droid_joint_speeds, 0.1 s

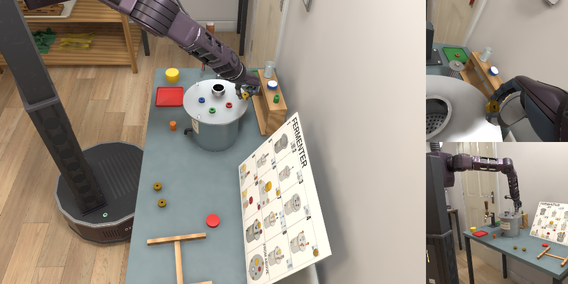R joints 83 69 -132 79 -129 8 -125, 475 -442 944, 0 0 -100, 100 -5 0, 21, tips 12 21 105, 20 55 106, 6 55 106, -8 34 55, -18 33 50. Torso joints 839. Base. Camera -65 -1129 1722, 34 55 -76, 86 -51 1

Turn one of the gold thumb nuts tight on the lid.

[-0.58, 0.12, 0.89, 0.21, -0.67, 0.69, 0.83, 0.95, 0.003, 0.023, -0.012, -0.004, -0.013, -0.007, -0.005, -0.016, -0.010, 0.000, 0.000, 0.000, 0.000, 0.000, 0.000, 0.000, 0.000, 0.000, 0.00]
